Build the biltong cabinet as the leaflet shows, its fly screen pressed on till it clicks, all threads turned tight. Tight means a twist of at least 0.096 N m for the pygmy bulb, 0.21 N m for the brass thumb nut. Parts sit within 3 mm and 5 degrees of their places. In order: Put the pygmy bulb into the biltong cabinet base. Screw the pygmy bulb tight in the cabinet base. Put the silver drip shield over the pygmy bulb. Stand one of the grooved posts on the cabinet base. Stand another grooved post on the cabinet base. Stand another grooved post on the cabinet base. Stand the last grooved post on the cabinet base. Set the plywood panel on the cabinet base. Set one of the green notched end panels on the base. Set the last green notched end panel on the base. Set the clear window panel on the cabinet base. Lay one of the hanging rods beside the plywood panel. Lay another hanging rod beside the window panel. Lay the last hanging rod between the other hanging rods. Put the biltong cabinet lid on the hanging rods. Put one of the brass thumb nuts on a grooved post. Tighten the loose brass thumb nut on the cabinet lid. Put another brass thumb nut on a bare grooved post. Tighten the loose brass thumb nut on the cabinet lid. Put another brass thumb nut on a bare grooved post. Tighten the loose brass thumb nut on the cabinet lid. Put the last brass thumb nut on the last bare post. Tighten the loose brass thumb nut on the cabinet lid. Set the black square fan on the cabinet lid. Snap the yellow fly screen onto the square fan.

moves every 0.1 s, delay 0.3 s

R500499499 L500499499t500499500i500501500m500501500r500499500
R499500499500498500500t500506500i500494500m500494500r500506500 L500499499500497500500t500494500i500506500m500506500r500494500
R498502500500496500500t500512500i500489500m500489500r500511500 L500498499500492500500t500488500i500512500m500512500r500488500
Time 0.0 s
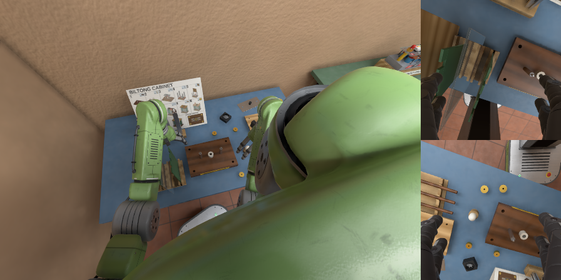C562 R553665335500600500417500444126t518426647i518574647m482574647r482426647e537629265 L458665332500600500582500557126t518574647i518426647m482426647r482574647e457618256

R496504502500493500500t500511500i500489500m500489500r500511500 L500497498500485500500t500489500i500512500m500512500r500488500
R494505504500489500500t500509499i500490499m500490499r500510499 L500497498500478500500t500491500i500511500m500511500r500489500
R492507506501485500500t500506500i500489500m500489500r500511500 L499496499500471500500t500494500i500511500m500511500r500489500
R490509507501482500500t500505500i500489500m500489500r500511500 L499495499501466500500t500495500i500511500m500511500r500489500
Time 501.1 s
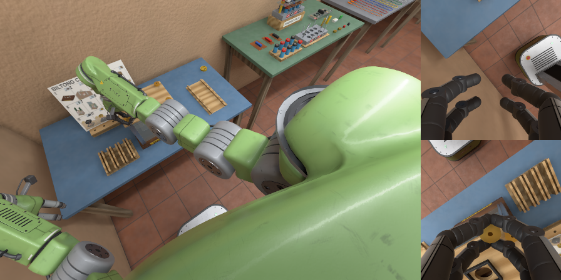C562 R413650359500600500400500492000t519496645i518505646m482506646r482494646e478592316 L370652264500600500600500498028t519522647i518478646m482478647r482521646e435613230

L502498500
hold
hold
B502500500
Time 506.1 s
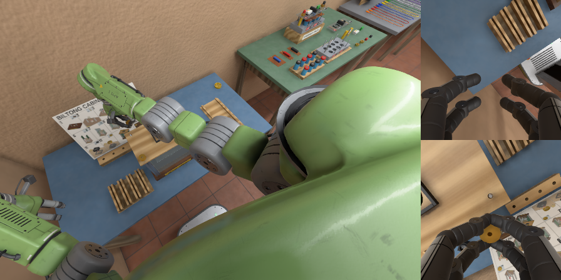C562 R410656359500600500400500491000t519496645i518504645m482505646r482493646e475590316 L370651264500600500600500498028t519522647i518478646m482478647r482521646e435613230

R503501479
R503502487t499507497i500487494m500487494r500515493
R502504494t499509496i500485493m500485493r500517492
R502506498t499510495i500483491m500483491r500519490
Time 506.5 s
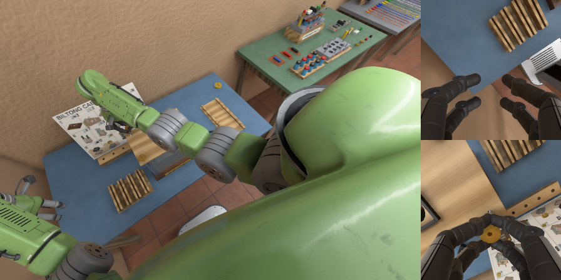C562 R411656351500600500400500490000t519496645i518504645m482505646r482493646e478598311 L370652264500600500600500498028t519522647i518478646m482478647r482521646e435613230

R502506500t499511495i500482491m500482491r500520490
R502506500
R502506499
R502506499
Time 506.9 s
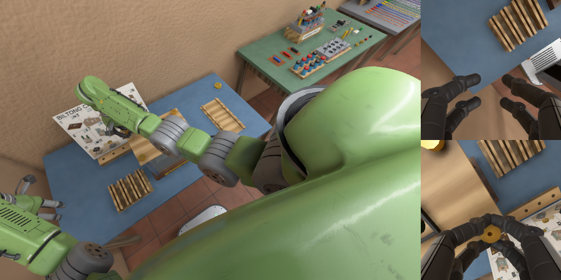C562 R411658348500600500400500490000t520497645i518504646m482505646r482493646e478600309 L370652264500600500600500498028t519522647i518478646m482478647r482521646e435613230

R502503499
hold
hold
hold
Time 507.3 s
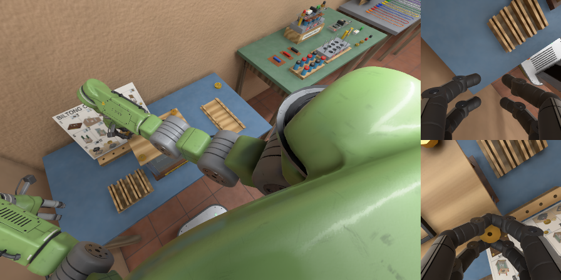C562 R411661348500600500400500490000t520498645i518504646m482505646r482493646e478601309 L370652264500600500600500498028t519522647i518478646m482478647r482521646e435613230

Rt499508495i500484491m500485492r500518491
R502499499t499498499i500496497m500496497r500506496
R502498499t499487501i500510500m500509500r500493500
Rt499484502i500515501m500514501r500488501
R502497500t499484502i500516501m500515502r500487501
Rt499490501i500512501r500489501
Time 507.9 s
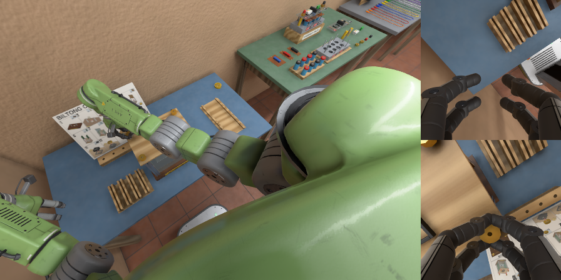C562 R411661348500600500400500490000t520497645i518504646m482505646r482493646e478601309 L370652264500600500600500498028t519522647i518478646m482478647r482521646e435613230

Rt499498500i500504500m500503500r500496500
Rt500502500i500499500r500501500
R502498499r500502500
R502491499
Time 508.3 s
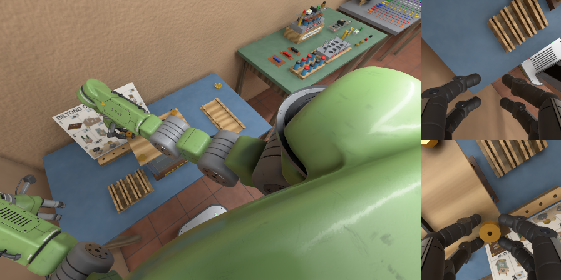C562 R411661348500600500400500490025t519479647i518520646m482519647r482481647e478601309 L370652264500600500600500498028t519522647i518478646m482478647r482521646e435613230

R503484500
R504482501500499500500
R507484503500496500500t500501500i500499500m500498500r500501500
R510487504500487500500
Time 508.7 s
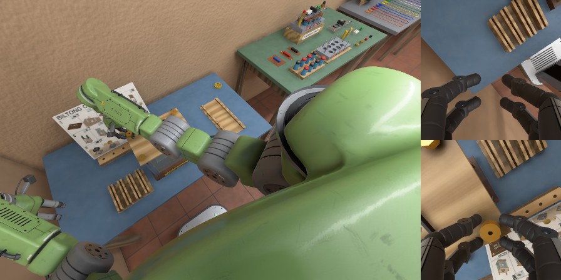C562 R411660347500600500400500490023t519481647i518519646m482520646r482481647e478601309 L370652264500600500600500498028t519522647i518478646m482478647r482521646e435613230

R513490506500478500500m500499500
R515492507500473500500
R516494508500473500500
R516495509500475500500
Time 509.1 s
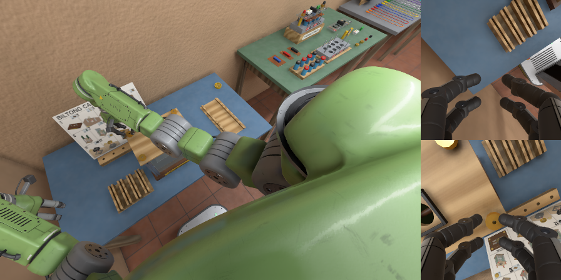C562 R413653349500600500402500482021t519482647i518518646m482518646r482481647e480599309 L370652264500600500600500498028t519522647i518478646m482478647r482521646e435613230

R516495508500476500500
R516496508500477500500
R515497507500478499500
R514498507500479499500
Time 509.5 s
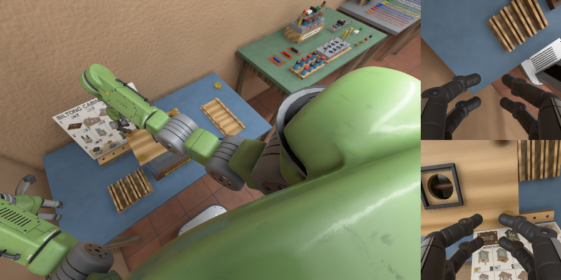C562 R419651352499600500416500446021t519482647i518518646m482518646r482482647e483600310 L370652264500600500600500498028t519522647i518478646m482478647r482521646e435613230

R514498507500480500500
R513499506500482500500
R511499505500484500500 L502499501
R510500506500485500500 L506499508500501500500
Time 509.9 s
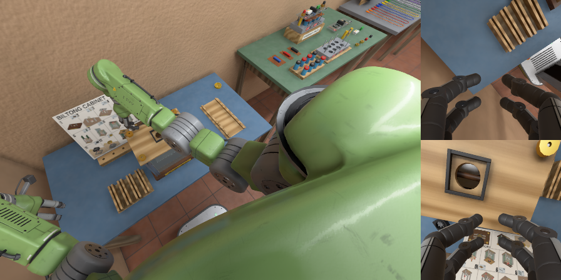C562 R424649356500600500437500422020t519482647i518518646m482518646r482482647e487600311 L370652264500600500600500498028t519522647i518478646m482478647r482521646e435613230

R511501506500484500500 L510498517500503500500
R511502506500484500500 L517497530500505500500
R510502505500485500500 L523497542500507500500
R510502506500485500500 L527497551500509500500
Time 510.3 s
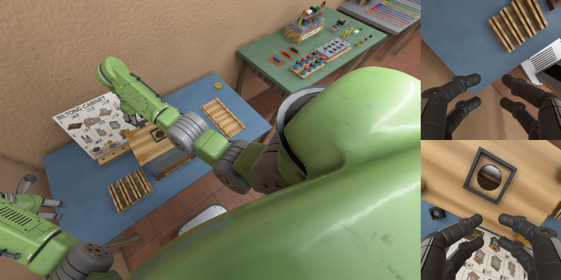C562 R429649359500600500459500409020t519482647i518518646m482518646r482482647e490600312 L371652266500600500600500497028t519522647i518478646m482478647r482521646e435613230

R511503506500484500500e505497502 L529496556501510500500
R512504506500483500500e506498502 L531496558501510500500
R512504506500482500500e505499502 L531496558501510500500
R511505506500482500500e505499503 L531497558501510500500
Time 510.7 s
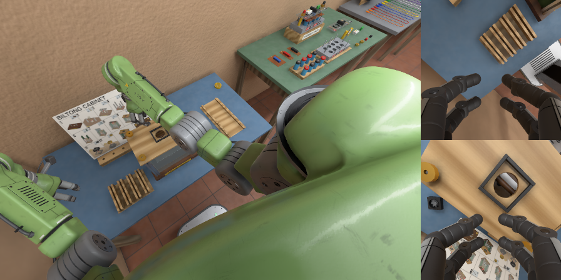C562 R432651361500600500481500402020t519482647i518518646m482518646r482482647e492600313 L379651282500600500599500488028t519522647i518478646m482478647r482521646e436612236

R510503506500483500500 L530496558501510500500
R509503506500484500500 L530496558501510500500
R510504506500484500500 L530496558501510500500e501489539
R511505506500483500500 L529496555501509500500
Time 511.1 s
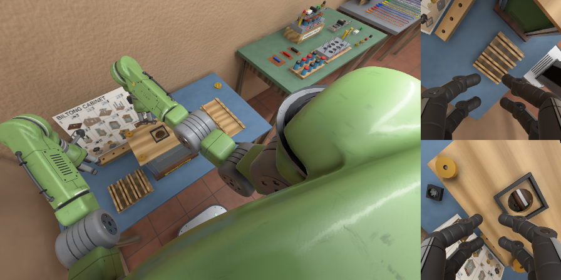C562 R437653364500600500507500400020t519482647i518518646m482518646r482482647e495599313 L391650307500600499596500473028t519522647i518478646m482478647r482521646e435611248

R511505506501481500500 L527496550501508500500
R511505506501481500500 L522497541502507500500
R510505505500482500500 L517497532502506500500
R508504503500486500500 L511497521502504500500
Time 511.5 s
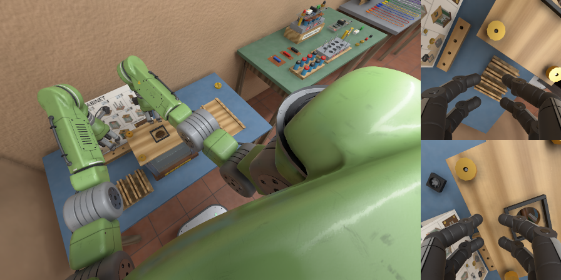C562 R441655367500600499531500405020t519482647i518518646m482518646r482482647e497599314 L403649332500600499591499460028t519522647i518478646m482478647r482521646e435606265

R505502502500490500500 L507498512501503500500
R503500500 L503499504
hold
hold
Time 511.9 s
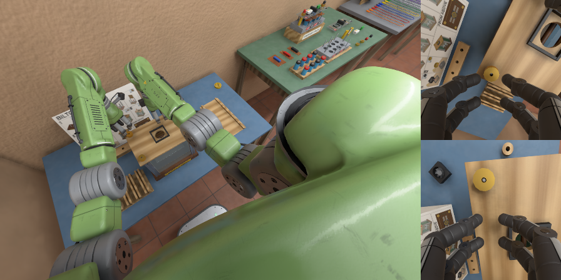C562 R444657369500600500554500416020t519482647i518518646m482518646r482482647e499600314 L410648346500600499588500452028t519522647i518478646m482478647r482521646e436602275

hold
hold
hold
R500499499 L500500499
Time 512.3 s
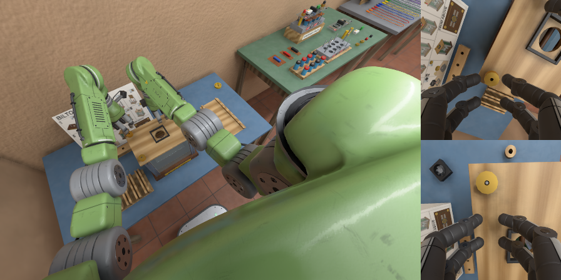C562 R445657370500600500558500418020t519482647i518518646m482518646r482482647e499600314 L411648348500600500587500451028t519522647i518478646m482478647r482521646e437602277

R500499498 L499500498
hold
hold
R500499499
hold
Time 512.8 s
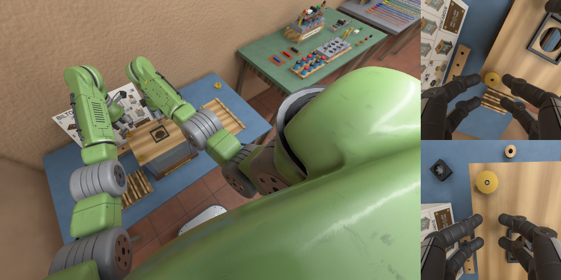C562 R445657370500600500558500418020t519482647i518518646m482518646r482482647e499600314 L411648348500600500587500451028t519522647i518478646m482478647r482521646e437602277

R501501499 L501503499
R501504498 L501509497
R501507498 L502515496
R501508498 L502518496
R501509498 L501519498
